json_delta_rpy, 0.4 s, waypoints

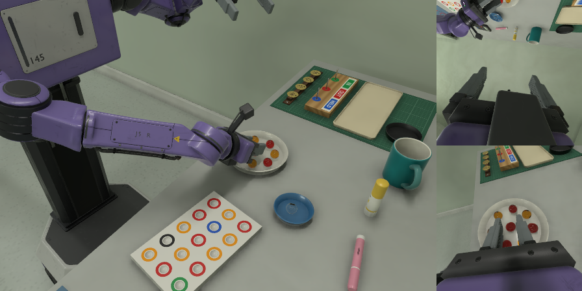R 574 214 44, -1 84 -55, 100 1 -1, 31. L 434 359 306, 88 -29 -37, 30 95 -3, 94. Camera 954 -339 612, -51 56 -65, 74 67 0

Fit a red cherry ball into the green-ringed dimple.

{"right": {"position": {"x": 0.0, "y": 6.4, "z": -16.5}, "rotation": {"roll": -0.2, "pitch": -0.3, "yaw": 0.1}, "grip": 0.00}, "left": {"position": {"x": -0.1, "y": -0.2, "z": 0.1}}}
